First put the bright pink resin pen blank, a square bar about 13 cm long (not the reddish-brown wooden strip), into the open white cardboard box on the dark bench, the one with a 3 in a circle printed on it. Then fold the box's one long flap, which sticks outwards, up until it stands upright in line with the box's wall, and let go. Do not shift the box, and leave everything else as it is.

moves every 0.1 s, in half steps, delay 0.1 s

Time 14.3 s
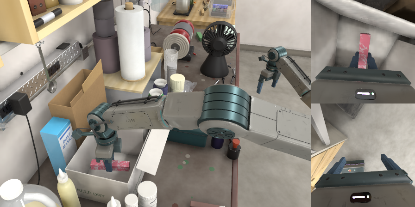C537 R654703551499600500586501550110e697682478 L461677394500600500506500600024e536584355

L506548498
L504536499
L504520499
hold
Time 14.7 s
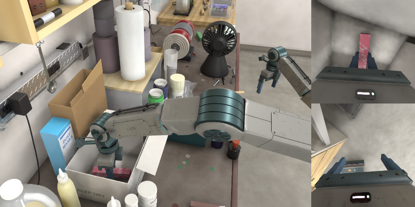C537 R654703551499600500586501550110e697682478 L461686393499600500506500600024e535588357

hold
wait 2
L502500499500500500520
hold
hold
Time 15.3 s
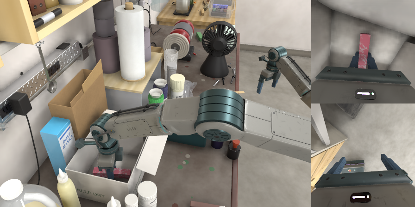C537 R654703551499600500586501550110e697682478 L461686394500600500506500600024e535589358

hold
hold
hold
hold
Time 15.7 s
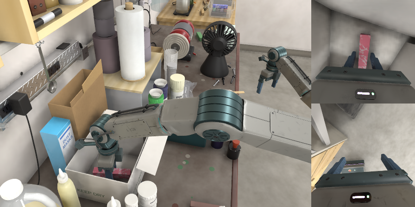C537 R654703551499600500586501550110e697682478 L461687394500600500506500600044e535589358

hold
hold
hold
L503480498
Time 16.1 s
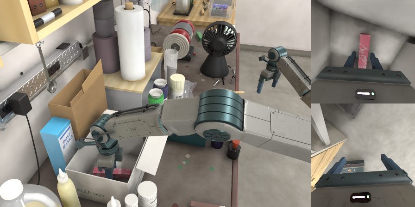C537 R654703551499600500586501550110e697682478 L461686394500600500506500600044e535589358

L503462498
L504436499
L504420499
L504410499
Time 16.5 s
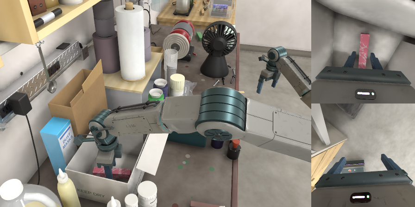C537 R654703551499600500586501550110e697682478 L461680394500600500506500600044e535586357

L503408498
L503408498
L506408498
L510406497
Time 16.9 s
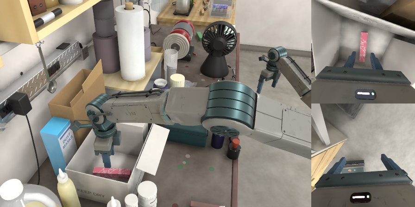C537 R654703551499600500586501550110e697682478 L461667394499600500506500600044e537580353

L515408497
L515420497
L515438497
L510462497
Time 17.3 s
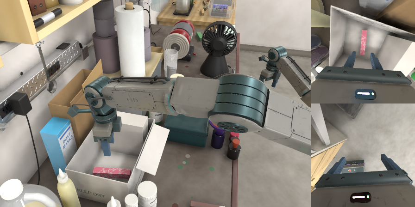C537 R654703551499600500586501550110e697682478 L462651393499600500506500600044e540574349

L506480498
hold
hold
hold
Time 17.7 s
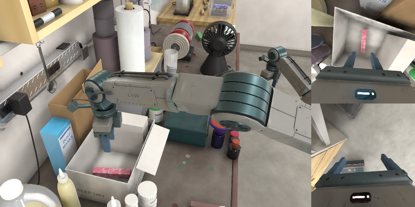C537 R654703551499600500586501550110e697682478 L463648393500600500506500600044e541572348

hold
hold
hold
L507496500
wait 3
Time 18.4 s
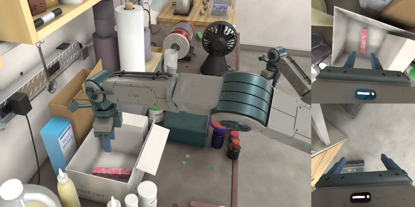C537 R654703551499600500586501550110e697682478 L463648393500600500506500600044e541572348

hold
L514492502499498506460
L528488505500496510460
L547482508500492517460
L563478509500488524500
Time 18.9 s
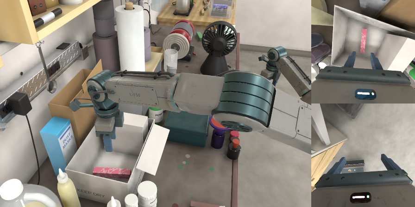C537 R654703551499600500586501550110e697682478 L464648393498600499506501600044e542570346

L571478510500486527500
L573482512499488530475
L574488513499490530500
L575492512501492532500
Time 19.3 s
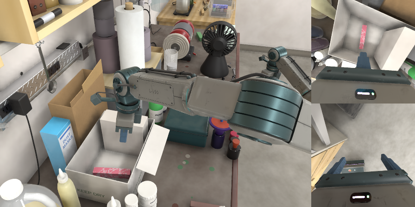C537 R654702551499600500586501550110e697682478 L475645395483598498498501600000e546566332

L579496510499494533500
L580498509500494534500
L579498507498494536500
L578500506498494536500
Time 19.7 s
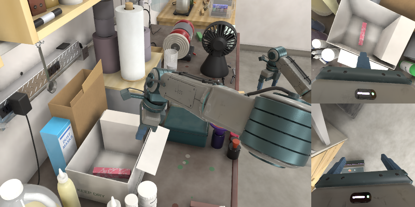C537 R654703551499600500586501550110e697682478 L487645397464593497494501600000e548566321

L573502502497496534500
L568504498497498534500
L564506493496500535500
L563510489497500537500
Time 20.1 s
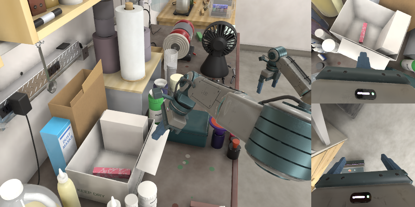C537 R654703551499600500586501550110e697682478 L498645398448585495491501600000e549567317

L561516486497502537500
L557522486498504538500
L547526486497504537500
L535532490498504538500
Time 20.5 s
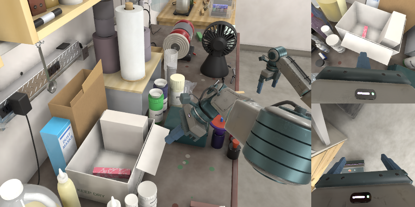C537 R654703551499600500586501550110e697682478 L509648396429571494492500600000e548569318

L520542493498506538500
L510554497498508538500
L504564499497508534500
L498566501498506528500
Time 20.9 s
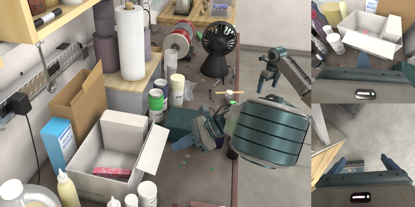C537 R654703551499600500586501550110e696682478 L513655395415553495495500600000e544570327

L477556506
L458540510
L449522512
L454508508
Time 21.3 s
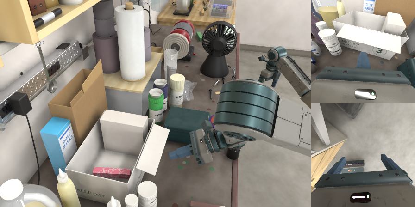C537 R654703551499600500586501550110e696682478 L510665396409542497497500600000e541573342

L472500505
hold
R503498500
hold
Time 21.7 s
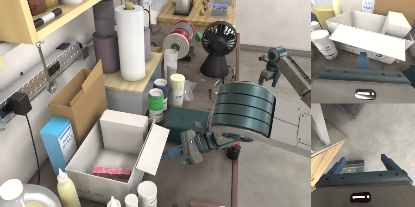C537 R654703551499600500586501550110e697682478 L504667397409542497497500600000e540573343

hold
hold
hold
hold
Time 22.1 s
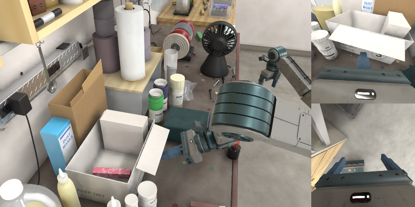C537 R654703551499600500586501550110e697682478 L504667398409542497497500600000e540573343

hold
L500496497
hold
hold
hold
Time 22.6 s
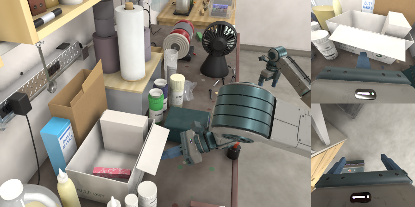C537 R654703551499600500586501550110e696682478 L503667397409542497497500600000e540574342

hold
L504492499
L504488499
L504482499
L503476498
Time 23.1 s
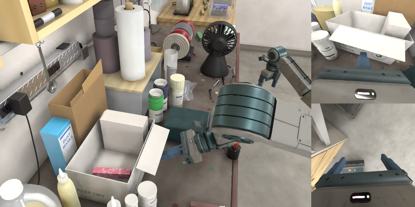C537 R654703551499600500586501550110e696681478 L504666397409542497497500600000e540574341

L503472498
L503470498
L503470498
L503470498
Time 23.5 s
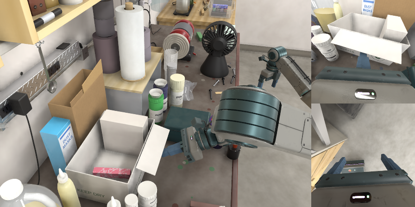C537 R654703551499600500586501550110e696682478 L504663397409542497497500600000e541573338

L503470498
L503472498
L503472498
L503470498
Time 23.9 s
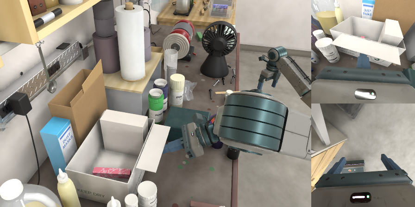C537 R654703551499600500586501550110e697681478 L504659397409542497497500600000e542573333

L502470499
L500470500
L496472501
L494472502
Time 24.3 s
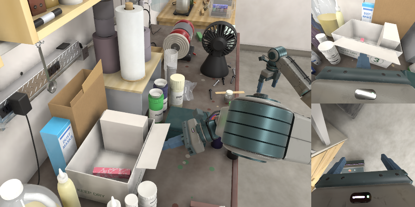C537 R654703551499600500586501550110e696681478 L504654397409542497497500600000e543572330

L491474501
L491474501
L488474501
L487476502
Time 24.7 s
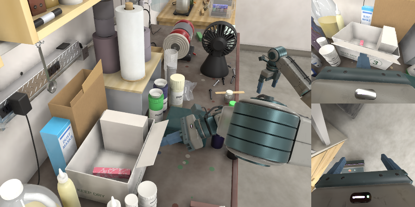C537 R654703551499600500586501550110e696681478 L502650398409542497497500600000e543572327

L485478503
L484480504
L481482504
L481482504
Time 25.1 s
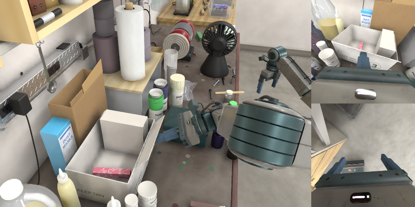C537 R654702551499600500586501550110e696681478 L500647398409542497497500600000e544571326

L479484505
L479486505
L479490505
L479492505
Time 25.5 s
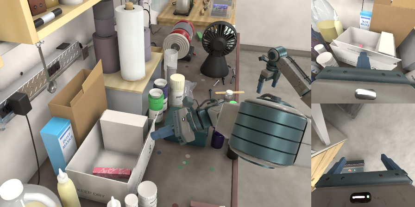C537 R654703551499600500586501550110e696681478 L496645400409542497497500600000e545570326

L482494503
L487494502
L491496501
hold
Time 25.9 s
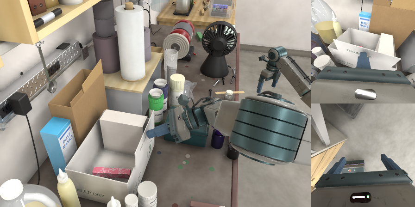C537 R654703551499600500586501550110e696682478 L493644400409542497497500600000e545570326

hold
hold
L503498498
L508498497
L515498494
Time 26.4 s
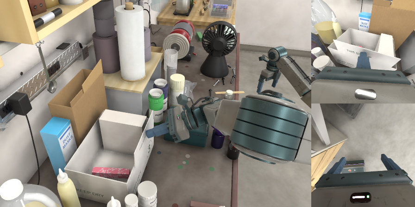C537 R654703551499600500586501550110e696681478 L492644401409542497497500600000e545569327

L523498494
L529496492
L530494491
L526494491
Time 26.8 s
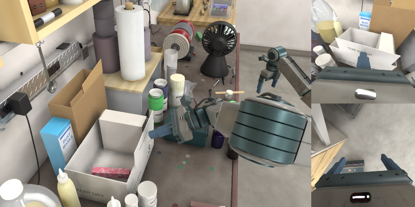C537 R654703551499600500586501550110e696681478 L495644400409542497497500600000e545570326

L520496493
L512496496
L508496497
hold
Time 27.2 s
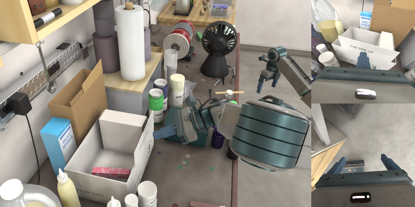C537 R654703551499600500586501550110e696681478 L498644399409542497497500600000e545570324

hold
hold
L513484498501500494540
L523470498502500489540
L539450496500498480540
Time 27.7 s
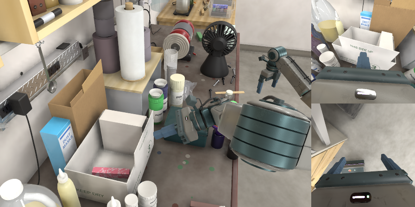C537 R654703551499600500586501550110e697682478 L499643399410544497497500600000e545570324

L547434493500498473540
L546422496501498467540
L540418498503498466540
L532418499503498466540
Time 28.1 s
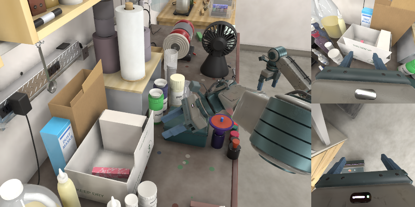C537 R654703551499600500586501550110e697681478 L506633398418557497496500600071e550564318

L526418501502498464530
L521418502502498464500
L518416502502498464500
L518414502503498466500
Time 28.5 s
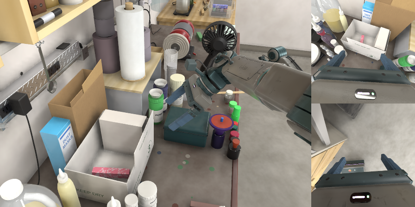C537 R654703551499600500586501550110e696681478 L509622399429571496495500600110e560553315

L517416500503498466500
L516426501502498472500
L511442502501500477500
L508464501502500486500
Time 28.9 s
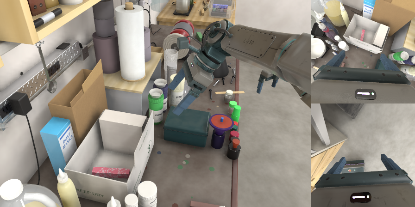C537 R654702551499600500586501550110e696681478 L511608399444583496494500600110e569544315

L504482499
hold
hold
hold
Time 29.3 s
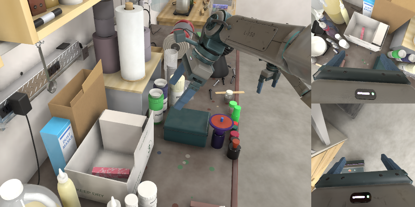C537 R654703551499600500586501550110e696681478 L512604399450586497494500600110e571542316

hold
hold
hold
hold
hold
